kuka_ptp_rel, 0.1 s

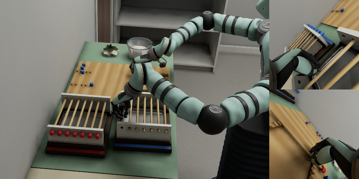R joints 88 46 -80 90 55 -67 90, 658 -91 27, 24 -4 -97, 96 18 23, 4, tips 13 32 104, 20 48 105, 5 48 105. L joints 73 69 -50 89 95 -94 76, 607 321 82, -17 -4 -98, -96 -20 18, 2, tips 12 -32 104, 20 -47 105, 5 -47 106. Torso joints 195. Base. Camera 337 1357 890, 18 -82 -54, -97 -25 4

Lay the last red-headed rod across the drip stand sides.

R: GRIP(0.0)
L: GRIP(2.8)
